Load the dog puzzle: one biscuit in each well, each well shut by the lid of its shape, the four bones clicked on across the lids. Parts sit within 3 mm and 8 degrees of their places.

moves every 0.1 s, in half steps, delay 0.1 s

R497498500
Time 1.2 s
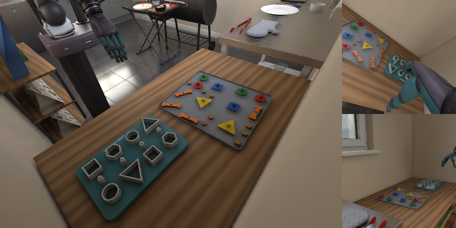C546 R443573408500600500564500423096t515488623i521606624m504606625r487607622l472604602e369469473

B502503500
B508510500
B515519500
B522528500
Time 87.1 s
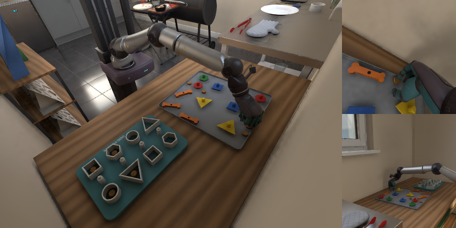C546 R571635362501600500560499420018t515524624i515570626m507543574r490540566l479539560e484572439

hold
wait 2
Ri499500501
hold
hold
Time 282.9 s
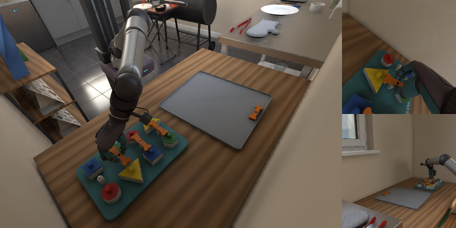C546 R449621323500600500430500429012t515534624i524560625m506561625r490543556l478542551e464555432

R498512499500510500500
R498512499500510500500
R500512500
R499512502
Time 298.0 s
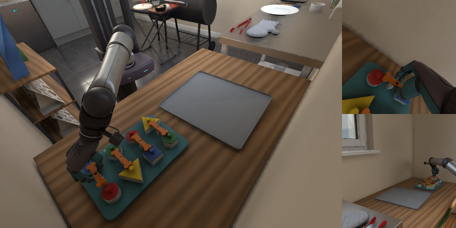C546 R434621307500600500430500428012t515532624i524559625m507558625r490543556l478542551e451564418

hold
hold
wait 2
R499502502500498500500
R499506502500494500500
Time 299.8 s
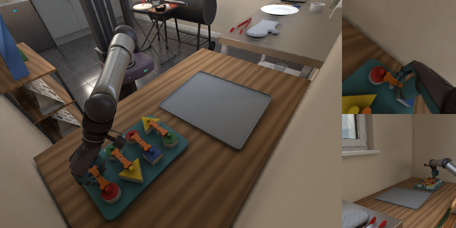C546 R434626306500600500435499424011t515532624i524559625m506558625r490543556l478542551e452565418

hold
hold
hold
R498514503t502511497i499496498m500496498
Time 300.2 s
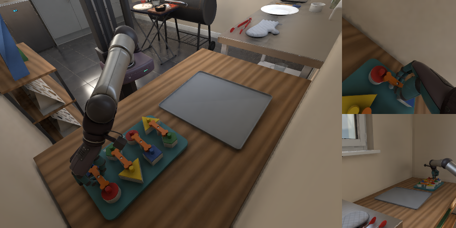C546 R434627306500600499435499424011t514532623i523558625m506557624r490543556l478542551e452565418

R498508503t500500501i500499500m500499500
R499506502t500498500i500502500m500502500
R500498503t500496500i500504500m500504500
R500474503t500490499i500513500m500513500r500499502l500499501
R499450504t501481500i500520500m500521501r500498504l501498505
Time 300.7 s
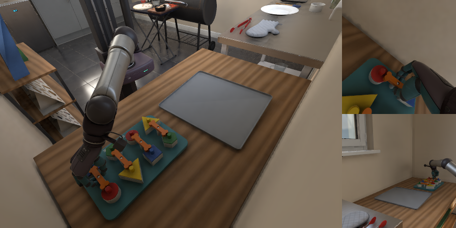C546 R434627306500600500434500425018t514528624i523561625m506560624r490543556l478542551e452566417

R498426506t500487500m500517501r500499503l500499503
R499410509t500494501i500509500r500499506l501498504
R498404516l501498503
R497404525i501500500r500499505
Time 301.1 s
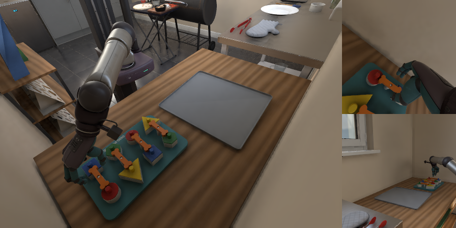C546 R434614307500600500434500425051t515514624i523579625m506579625r490541562l479540556e450562419

R497412542r500500502l500500502
R496422558r500500502
R495442573l500500501
R493462579l500500501
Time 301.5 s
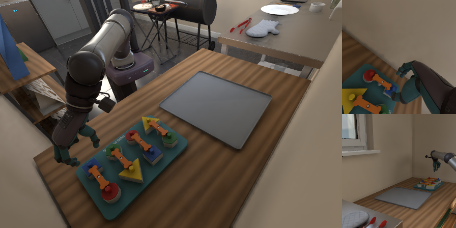C546 R433599315500600500434500425050t515514625i524579625m506579625r490541565l479539558e450553425

R496482568
R497494549
R498500528
R498502513
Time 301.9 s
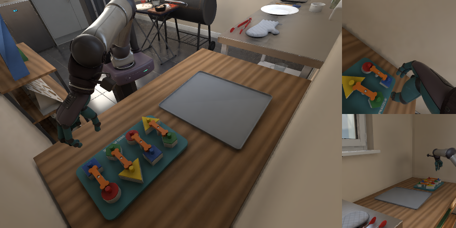C546 R432596325500600500434500424050t515514625i524579625m506579625r490541566l478539559e453542437

R499502504
hold
hold
hold
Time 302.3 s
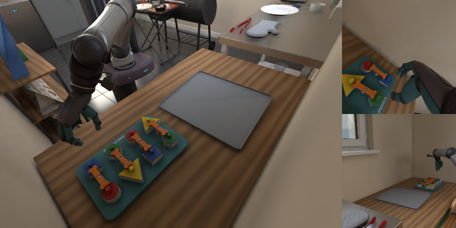C546 R432596327500600500434500425050t515514625i524579625m506579625r490541566l478539559e453541438

hold
hold
hold
hold
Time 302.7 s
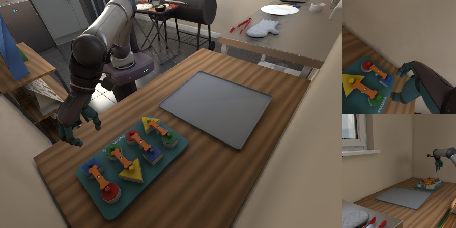C546 R432596327500600500434500425050t515514625i524579625m506579625r490541566l478539559e453541438

hold
hold
hold
hold
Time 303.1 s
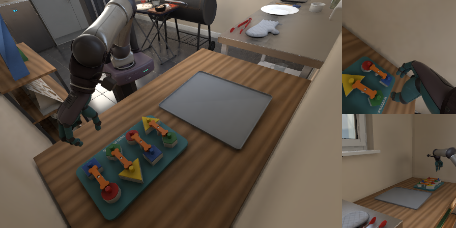C546 R432596327500600500434500425050t515514625i524579625m506579625r490541566l478539559e453541438

done
